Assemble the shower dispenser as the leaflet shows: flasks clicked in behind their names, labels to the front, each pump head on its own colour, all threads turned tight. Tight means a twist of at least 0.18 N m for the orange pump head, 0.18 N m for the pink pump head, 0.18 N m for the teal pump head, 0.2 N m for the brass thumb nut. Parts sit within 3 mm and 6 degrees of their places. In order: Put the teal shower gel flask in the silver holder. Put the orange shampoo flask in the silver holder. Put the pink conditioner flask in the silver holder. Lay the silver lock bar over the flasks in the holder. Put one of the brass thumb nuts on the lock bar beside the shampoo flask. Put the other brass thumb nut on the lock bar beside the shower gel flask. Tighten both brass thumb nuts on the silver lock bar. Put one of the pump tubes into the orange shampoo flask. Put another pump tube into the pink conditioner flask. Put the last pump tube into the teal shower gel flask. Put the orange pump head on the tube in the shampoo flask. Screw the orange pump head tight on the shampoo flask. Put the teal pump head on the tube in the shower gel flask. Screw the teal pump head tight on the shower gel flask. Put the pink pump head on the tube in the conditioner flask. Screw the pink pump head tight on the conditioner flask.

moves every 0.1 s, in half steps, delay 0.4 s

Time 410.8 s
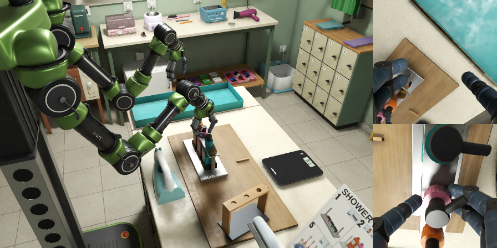C536 R513705520500600500411500454030t500476646i512524647m488523647e437687462 L484672590501600500557500582069t500544646i512457647m488457647e421682557

Rt500513495i500488496m500486496
Rt500513495i500488496m500486496
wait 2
R498500498500506500500
R498504498500516500500
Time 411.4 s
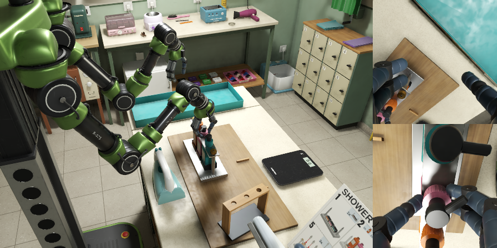C536 R513705520500600500411500454025t500479645i512522647m488521647e437687462 L484672590501600500557500582069t500544646i512457647m488457647e421682557

R498510498500524500500
R498514498500530500500
R498514498500532500500t500515494i500487496m500485495
R498512498500532500500t500516494i500486496m500484495
